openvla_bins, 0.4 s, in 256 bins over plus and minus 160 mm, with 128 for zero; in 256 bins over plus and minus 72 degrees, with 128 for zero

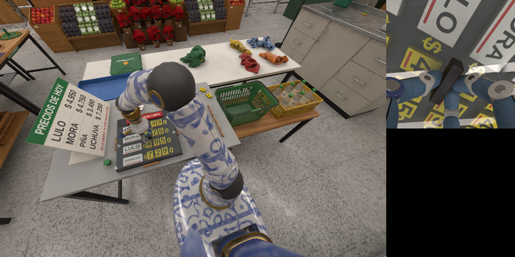R -260 44 712, 0 56 83, -29 -79 53, 8, tips 0 -18 146, 7 6 143, -7 6 143. Base. Camera 669, 0 -55 -84

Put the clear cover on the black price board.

129 129 129 128 128 128 23 128 106 140 132 142 133 124 142 133 128 128 128
